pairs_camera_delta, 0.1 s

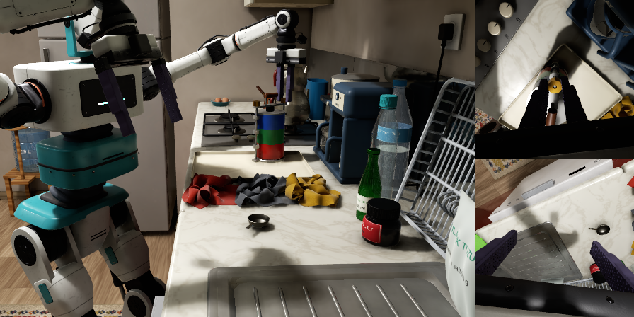R -163 -70 835, 32 94 9, 50 -25 83, 128. L 161 -208 1500, 0 96 28, 79 18 -59, 22. Base. Camera 446, 0 -96 -29

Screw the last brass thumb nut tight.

R: position x=+0 y=+0 z=+0 | L: position x=+1 y=+0 z=+2 rotation rx=+0.0 ry=+3.4 rz=+1.0 grip=-22 | base forward=+0 left=+0 turn_left=+0.0
